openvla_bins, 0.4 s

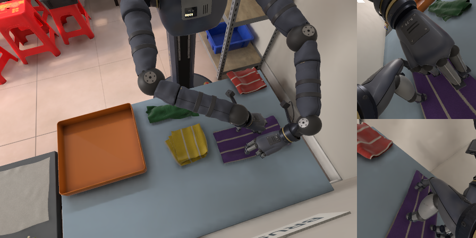R 300 36 888, 3 45 89, 97 -23 9, 75, tips 15 1 124, 24 92 126, 6 92 126, -10 40 66, -21 40 59. L 324 117 845, 3 45 89, 97 -23 9, 75, tips 15 -2 124, 24 -91 126, 7 -92 125, -10 -40 66, -21 -39 60. Base. Camera 847, -3 -45 -89

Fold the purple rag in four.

128 130 133 128 128 128 200 128 128 128 128 128 128 128 128 128 128 128 128 128 128 128 129 130 132 128 128 128 198 128 128 128 128 128 128 128 128 128 128 128 128 128 128 128 128 128 128
